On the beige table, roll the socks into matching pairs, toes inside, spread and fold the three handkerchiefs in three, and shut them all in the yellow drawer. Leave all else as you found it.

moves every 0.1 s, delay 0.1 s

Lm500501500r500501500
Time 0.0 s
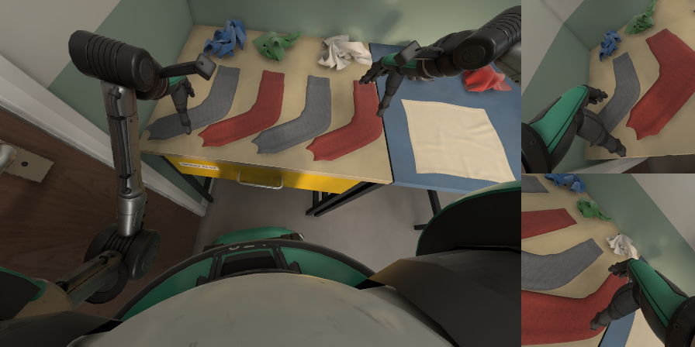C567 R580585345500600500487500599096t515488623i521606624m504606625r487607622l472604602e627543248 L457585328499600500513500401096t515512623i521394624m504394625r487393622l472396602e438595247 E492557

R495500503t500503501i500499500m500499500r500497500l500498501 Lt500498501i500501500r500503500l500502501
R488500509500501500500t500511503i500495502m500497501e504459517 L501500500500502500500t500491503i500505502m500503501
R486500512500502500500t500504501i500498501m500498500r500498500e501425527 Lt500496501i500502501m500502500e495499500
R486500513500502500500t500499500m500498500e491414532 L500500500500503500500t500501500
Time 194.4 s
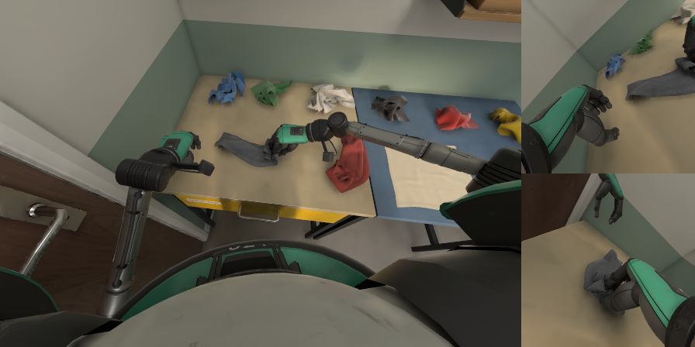C562 R517629341466594505407466514006t515531626i522552626m504553627r487550623l472551610e608562280 L453608323499597526502526404041t515481624i521425625m504425625r487425622l472423609e434599211 E492557

Rt501517496i499493498m501495497
Rt502523493i499489496m501494496
Rt502525491i499487495
Rm501492496
R499498500500501499500t502524492
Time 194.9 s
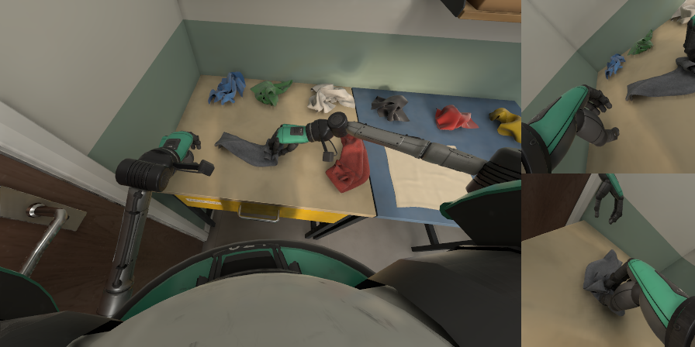C562 R517629341467594505407466514004t515534626i522551626m504554627r487549622l472549609e608562280 L453608323499597526502526404041t515481624i521425625m504425625r487425622l472423609e434599211 E492557

R496494500499501496500
R494490500498501494500
R493488500498501492500
R493487499499502492500
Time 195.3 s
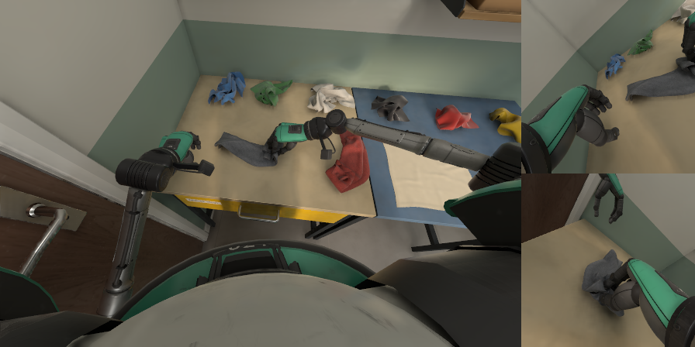C562 R516627341471596504406471515004t515534626i523551626m504554627r487549622l472549609e608560282 L453608323499597526502526404041t515481624i521425625m504425625r487425622l472423609e434599210 E492557

R493487500499502492500
R492489500499502492500
R491489500498501490500
R490490500498501489500e491488516
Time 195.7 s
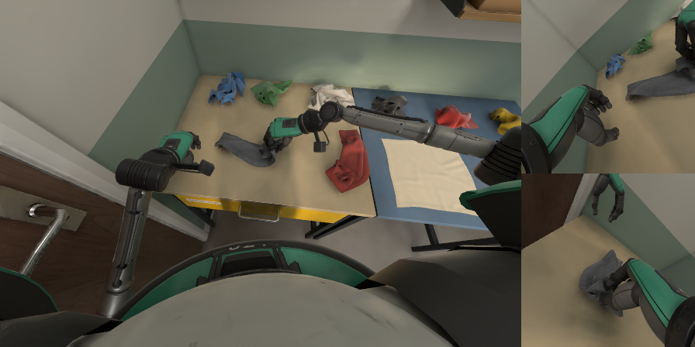C562 R514622341482598503403482518004t515534626i523551626m504554627r487549622l472549609e607555286 L453608323499597526502526404041t515481624i521425625m504425625r487425622l472423609e434599211 E492557

R489490501498501489500
R489491501498501489500
R489492500498501489500
R488492500498501489500
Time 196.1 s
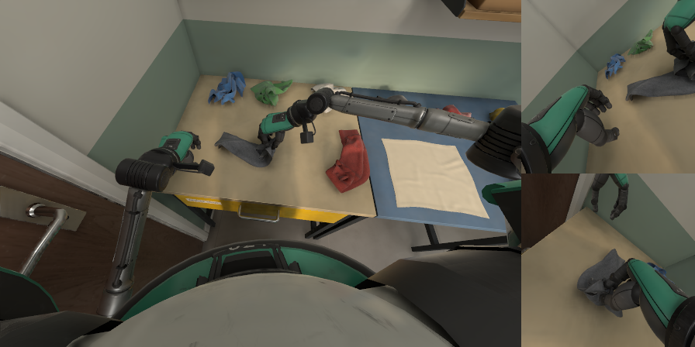C562 R510618341497600500402497520004t515533626i523551626m504553627r487549622l472549609e603551292 L453608323499597526502526404041t515481624i521425625m504425625r487425622l472423609e434599210 E492557

R487493501498501489500
R489493501498501491500
R494496500499501494500
hold
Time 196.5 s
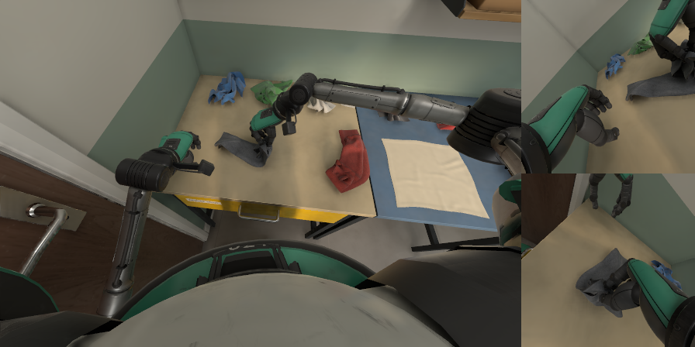C562 R506615341512599498403512521003t515533626i523550626m504553626r487548622l472549609e595549298 L453608323499597526502526404041t515481624i521425625m504425625r487425622l472423609e434599210 E492557

R500499500
hold
hold
hold
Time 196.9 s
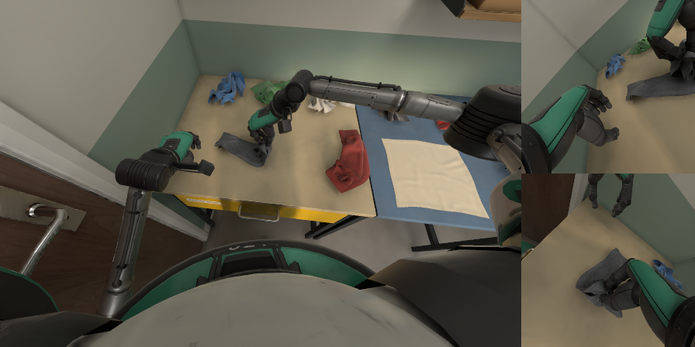C562 R505615341514599497404514522003t515533626i523550626m504553626r487548622l472549609e594549299 L453608323499597526502526404041t515481624i521425625m504425625r487425622l472423609e434599210 E492557

R495502500499501497500
R491504501498502494500
R488504502498503492500
R489504502498503492500
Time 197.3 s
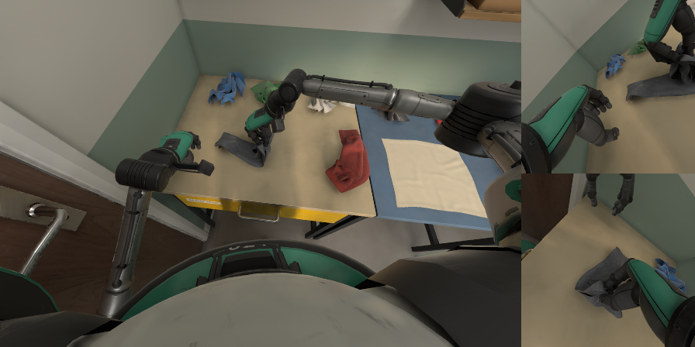C562 R503616341519598495405520523003t515533626i523550626m504553626r487548622l472549609e591549301 L453608323499597526502526404041t515481624i521425625m504425625r487425622l472423609e434599211 E492557

R489504501498503492500
R489504501498504492500
R489504502498503492500
R490504502498502492500
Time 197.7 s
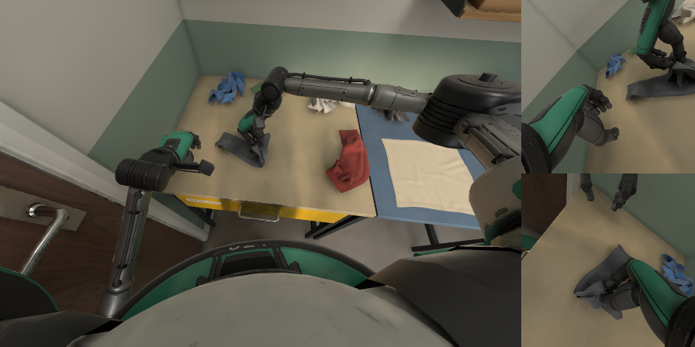C562 R499618342530595491409531527003t515533626i523550626m504553626r487548622l472549609e583549305 L453608323499597526502526404041t515481624i521425625m504425625r487425622l472423609e434599211 E492557

R490505502498502492500
R490505503498503492500
R489505503498503492500
R489504503497502492500
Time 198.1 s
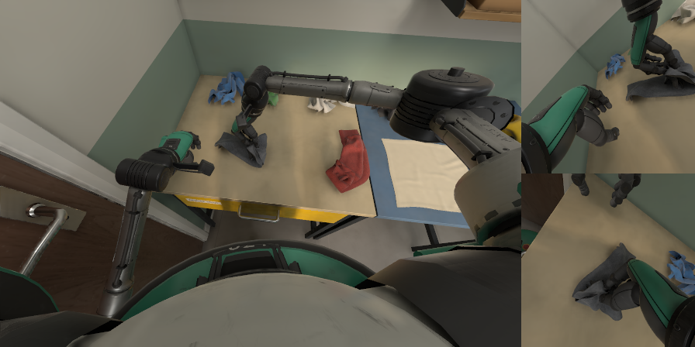C562 R496620343540591486414542529003t515533626i523550626m504553626r487548622l472549609e573549308 L453608323499597526502526404041t515481624i521425625m504425625r487425622l472423609e434599210 E492557

R490505503497502491500
R491505503498502491500
R491506503498503492500
R491506504497503493500
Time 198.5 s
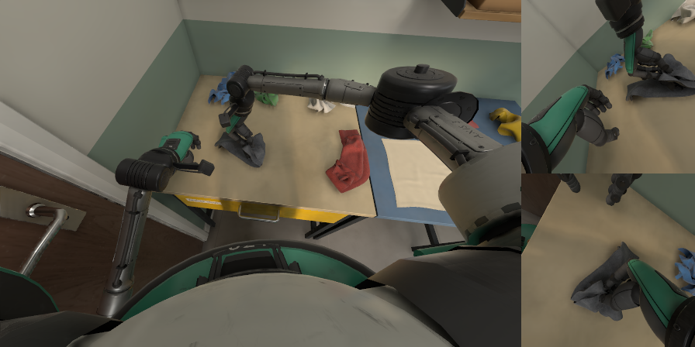C562 R492621344550585481421553530003t515533626i523550625m505552626r487548622l472549609e562549310 L453608323499597526502526404041t515481624i521425625m504425625r487425622l472423609e434599210 E492557

R490506504497503493500
R490506504497503492500
R491507504498503492500
R492507503498503493500
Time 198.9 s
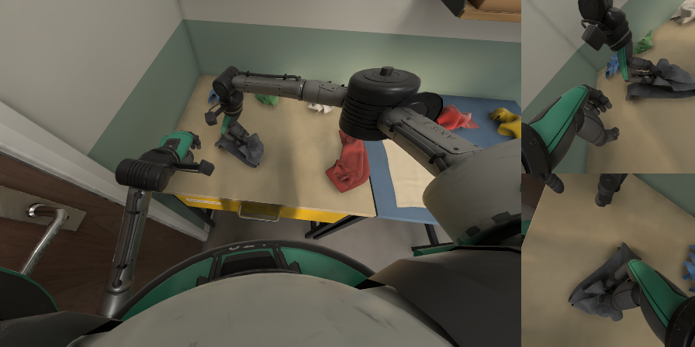C562 R488624345558578475428563531003t515532626i523549625m505552626r487548622l472549609e549550310 L453608323499597526502526404041t515481624i521425625m504425625r487425622l472423609e434599210 E492557

R495504502499502496500
Rt502526491
hold
R500500500500500500500
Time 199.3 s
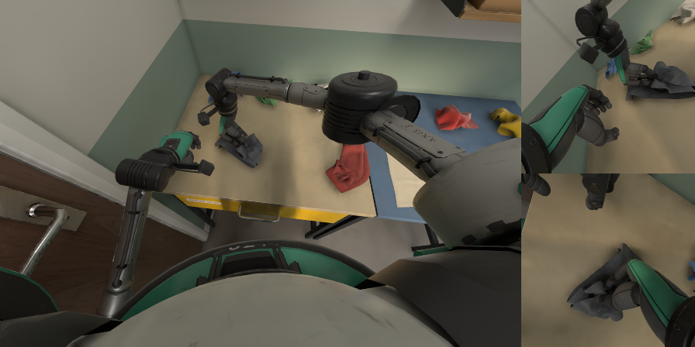C562 R487625346561574472432567531003t515532626i523549625m505552626r487548622l472549609e541551308 L453608323499597526502526404041t515481624i521425625m504425625r487425622l472423609e434599210 E492557

R500500500
hold
hold
hold
hold
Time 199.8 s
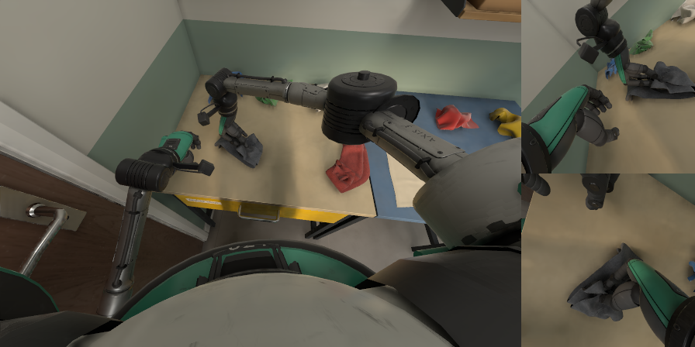C562 R487625346561574472432567531003t515532626i523549625m505552626r487548622l472549609e541551308 L453608323499597526502526404041t515481624i521425625m504425625r487425622l472423609e434599210 E492557

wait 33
R500499500502500504500t502524492i497491496m500494497r501500500l500501500
R501499499504500508500t502518495i498496498m500497498r501502500l500503500e522497506
R501499499504500510500t501505498i499509501m500505499r500511501l500509500
R500499499504500510500t501506498i500505500m500502499r500506500l500507500
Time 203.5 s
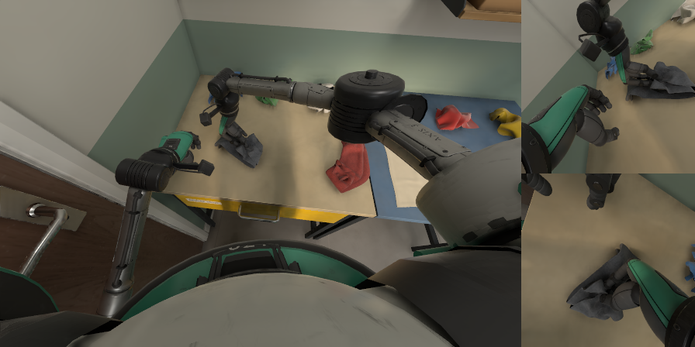C562 R487625346557578474429562533004t514533626i522551626m504553626r487549622l472550609e546550309 L453608323499597526502526404041t515481624i521425625m504425625r487425622l472423609e434599210 E492557

R499499500504500510500t501500498i499510500m500506499r500511500l500509500
R498499500504500510500t500502499i499503499m500502499r500502499l500504500
R498499501504500510500t500496499i499508498m500507499r500507499l500507500
R498499501505500510500i500504498m500504499r500502500l500504500
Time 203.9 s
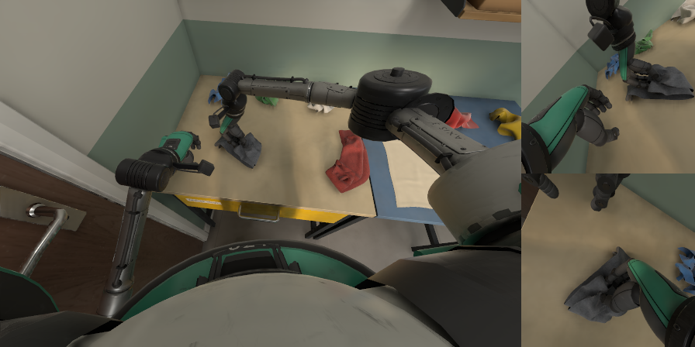C562 R486625346546587479421550536010t515535624i521560626m504560625r487560622l472560609e555550310 L453608323499597526502526404041t515481624i521425625m504425625r487425622l472423609e434599210 E492557

R498499501505500510500t500490499i500510498m500509499r500507500l500508500
R497499501504500510500t500495500i500504500m500507500r500504500l500505500
R496499502504500510500t500492501i500506502m500508501r500509500l500509500
R494498502505500511500m500504501
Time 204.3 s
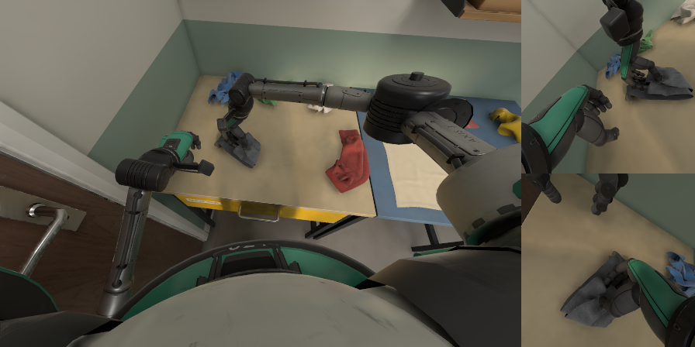C562 R484625347533593485415536539026t515527623i521568624m504568624r487565622l472567609e563552309 L453608323499597526502526404041t515481624i521425625m504425625r487425622l472423609e434599210 E492557

R494497502505500512500t500493501i500505501m500504501r500508500l500507500
R495496502505500512500t500497500i500501500m500501500r500503500l500503500
R499495500504501510500t500494500i500506500m500505500r500506500l500506500
R503493498504501509500t500499500i500501500m500501500r500501500l500501500
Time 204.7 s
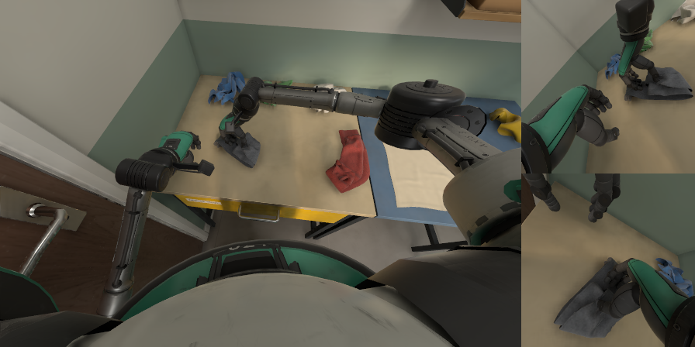C562 R482625348518598492411519541037t515521625i521573626m504573625r487574622l472575609e569554307 L453608323499597526502526404041t515481624i521425625m504425625r487425622l472423609e434599210 E492557

R507489496504500508500t500494500i500506500m500506500r500505500l501506500
R511487495504500508500t500498500i500501500m500501500r500501500l501501500
R515483493503500509500t500493500i500507500m500507500r500507500l501506500e531494491
R519481491503500509500t500499500i500501500m500501500r500502500l500501500
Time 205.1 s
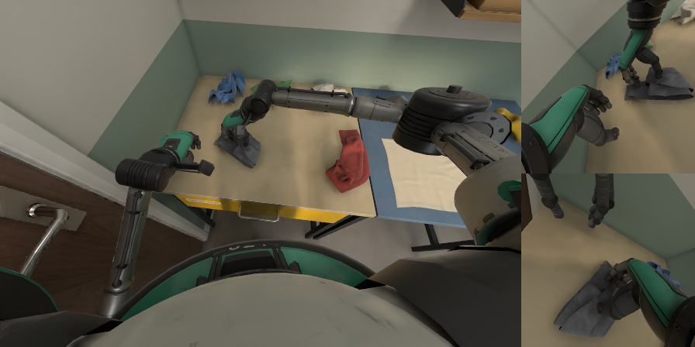C562 R484621347506600498409506542046t515516625i521577626m504578625r487578622l473580610e578554305 L453608323499597526502526404041t515481624i521425625m504425625r487425622l472423609e434599210 E492557

R522478490503500508500t500494500i500506500m500506500r500506500l500505500
R523480489503500508500t501492500i500508500m500508500r500508500l500507499
R515486493
R506495497
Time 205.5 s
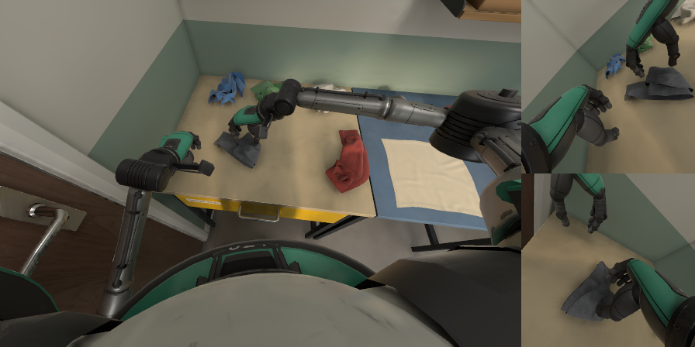C562 R491612344494600503410493542059t515510625i521584626m504584625r487584622l473586609e593551299 L453608323499597526502526404041t515481624i521425625m504425625r487425622l472423609e434599210 E492557

hold
R500500501500500500500
R500500500
hold
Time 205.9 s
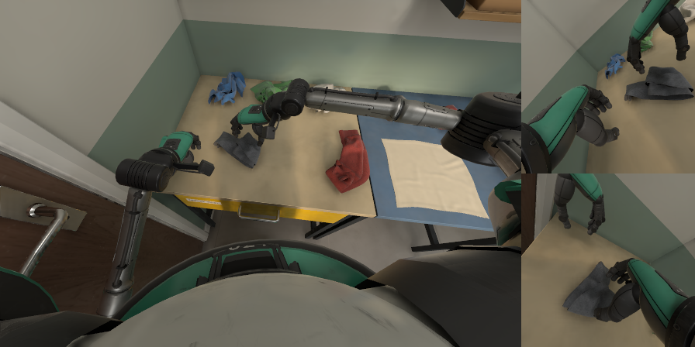C562 R493611343492600504410491542067t515506625i521588626m504588625r487589622l473589609e595551298 L453608323499597526502526404041t515481624i521425625m504425625r487425622l472423609e434599210 E492557

R499500500t500502500i500499500m500497500r500497500l500498501 L502500499t500499500i500501500m500501500r500501500l500501500
R493503503499500497500m500499500 L512503496504503499500t500495500i500502500
R487506506498500495500t500507500i500497500m500498500r500495500l500496500 L524507492507506499500t500498500m500502500r500502500l500502500
R484507507497501494500t500503500i500497500m500496500 L529510489509508499500t500496500i500502500m500501500r500502500l500502500
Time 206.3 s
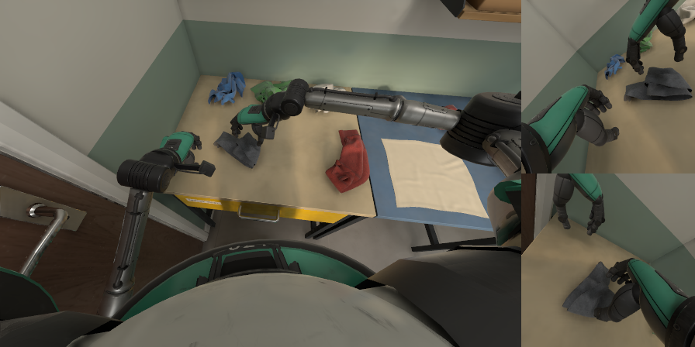C562 R492612343493600503410492542065t515507625i521587626m504587625r487587622l473588609e594551299 L455608323500596528501528404039t515480624i521426625m504426625r487425622l472423609e434599209 E492557

R485507507497501494500t500503500i500496500m500495500r500495500l500496500 L529510489510508499500t501491498i500505499m500503499r500503500l500503500
R487508506498501494500t500503500i500496500m500495500 L526510490510508498500t500501500i500500501m500500501
R488509506498501495500i500496500m500495500r500495500l500495500 L525509491510508498500t500495499i500503500m500502500r500503500l500503500
R490509505498501495500t499504500i500495500m500495500r500496500 L522509492510508499500t500502501i500501500
